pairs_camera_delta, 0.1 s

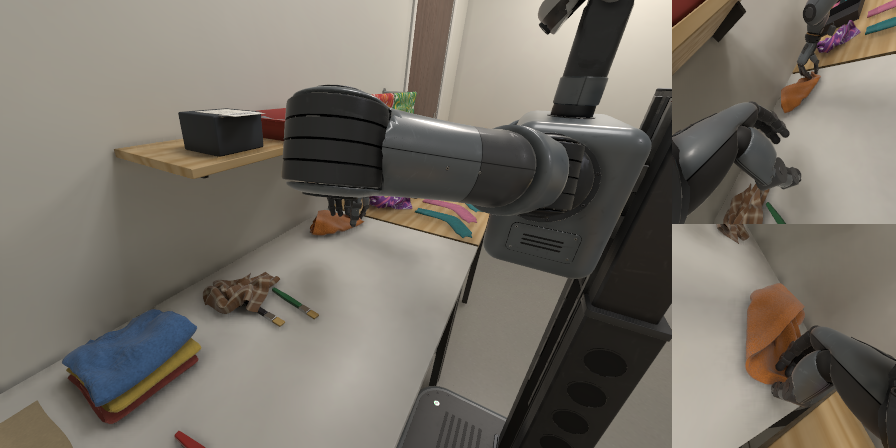R 87 -34 1268, -8 90 42, -98 1 -21, 17, tips 16 28 124, 25 62 125, 6 62 124, -14 60 121. L 34 -22 796, -2 90 43, 31 42 -85, 51, tips 17 -13 124, 27 -80 125, 6 -81 125, -16 -80 121. Base. Camera 1317, 2 -90 -43

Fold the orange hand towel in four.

R: position x=+0 y=+4 z=+3 rotation rx=-0.5 ry=-0.4 rz=+0.8 grip=-9 thumb thumb_x=+0 thumb_y=+5 thumb_z=+0 index index_x=-1 index_y=-7 index_z=-1 middle middle_x=+0 middle_y=-4 middle_z=+0 ring ring_x=+0 ring_y=-5 ring_z=+0 | L: position x=+0 y=+0 z=+1 rotation rx=-0.1 ry=+0.0 rz=+0.0 grip=-1 thumb thumb_x=+0 thumb_y=+0 thumb_z=+0 index index_x=+0 index_y=+0 index_z=+0 middle middle_x=+0 middle_y=+0 middle_z=+0 ring ring_x=+0 ring_y=+0 ring_z=+0 | base forward=+0 left=+0 turn_left=+0.0
